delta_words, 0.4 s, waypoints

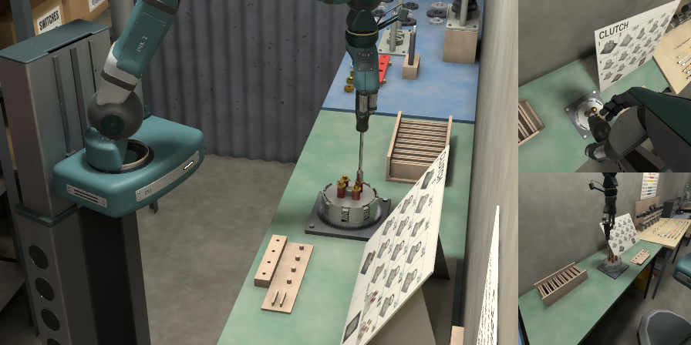R 205 740 1586, 0 80 60, 0 60 -80, 54, tips 15 12 125, 24 82 125, 6 81 125. Base. Camera 1041, -1 50 86, 100 2 0

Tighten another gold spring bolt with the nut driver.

R right 2 away 2 ccw 53 open 1t501500500i500500500m500501500 B500500500
